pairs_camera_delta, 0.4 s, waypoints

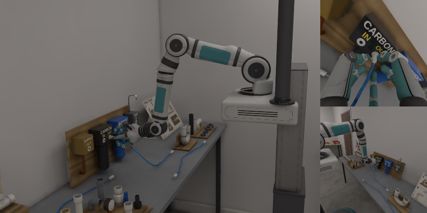R -220 159 1669, -85 22 48, 48 -8 87, 37, tips 0 -27 146, 25 -8 147, 16 21 147, -16 22 147, -25 -8 147. Base. Camera 711, -4 -98 -22

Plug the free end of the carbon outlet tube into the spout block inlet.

position x=+38 y=-38 z=-19 rotation rx=-1.3 ry=+5.0 rz=-5.7 grip=+1 thumb thumb_x=+0 thumb_y=+0 thumb_z=+0 index index_x=+0 index_y=+0 index_z=+0 middle middle_x=+0 middle_y=+0 middle_z=+0 ring ring_x=+0 ring_y=+0 ring_z=+0 little little_x=-1 little_y=+0 little_z=+0 | base forward=+0 left=+0 turn_left=+0.0
